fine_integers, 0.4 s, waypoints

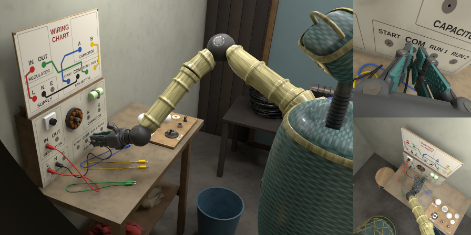R 929 -11 84, 93 10 -37, 11 -99 1, 11. Camera 15 937 907, 43 -77 -48, -86 -51 5
92850,-1055,8429,-25508,-1533,-17382,1087

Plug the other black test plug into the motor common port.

94316,-1008,8324,-25494,-1522,-17383,0
